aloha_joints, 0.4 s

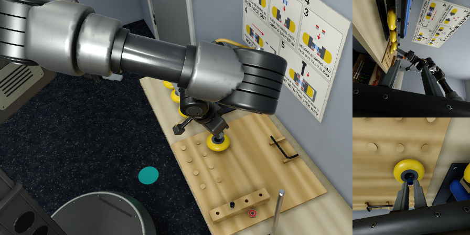R joints 53 67 -103 113 -34 -47 140, 375 -435 803, 31 -13 -94, 38 92 0, 11. L joints 16 21 -50 84 -34 25 105, 409 -39 882, 13 -99 0, 0 0 100, 46. Torso joints 839. Camera -185 -747 1605, 52 43 -74, 51 -85 -13
[0.287, 0.375, -0.870, 1.458, -0.596, 0.429, 1.837, 0.42, 0.925, 1.162, -1.805, 1.977, -0.594, -0.814, 2.446, 0.10, 0.839]

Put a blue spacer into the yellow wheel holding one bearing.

[0.288, 0.375, -0.870, 1.458, -0.596, 0.429, 1.837, 0.42, 0.913, 1.156, -1.806, 1.962, -0.573, -0.811, 2.432, 0.00, 0.839]
